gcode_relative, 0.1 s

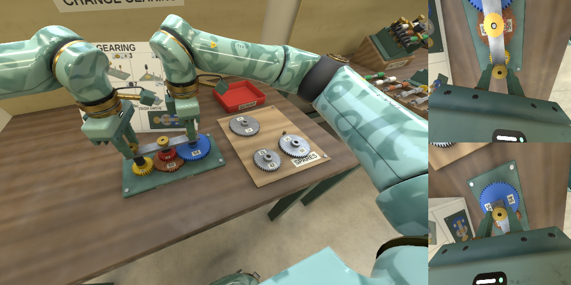R 531 -73 109, 0 0 -100, -99 12 0, 31. L 529 87 106, 0 -1 -100, -95 32 0, 31. Base. Camera 219 -28 411, 62 -23 -75, -35 -94 0

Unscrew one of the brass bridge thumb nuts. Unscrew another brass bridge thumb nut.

T1 G91 G1 X0.0 Y0.2 Z0.5 A0.1 B0.2 C12.9 S26.2
T2 G91 G1 X0.0 Y0.0 Z0.0 A0.0 B0.0 C12.9 S25.6
